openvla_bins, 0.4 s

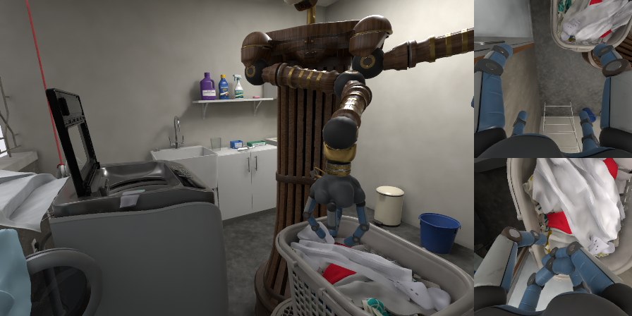R 264 213 672, 3 97 23, 86 9 -51, 45, tips 0 -30 175, -16 0 150, 0 35 179, 25 0 113. L 644 -124 513, 4 97 22, -94 -4 35, 195, tips 0 110 179, 110 0 179, 0 -110 179, -110 0 179. Camera 1328, -4 -97 -22

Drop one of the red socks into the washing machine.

144 136 119 127 126 128 59 128 128 128 128 128 128 128 128 128 128 128 128 128 128 128 128 128 128 255 128 128 128 128 128 128 128 128 128 128 128 128
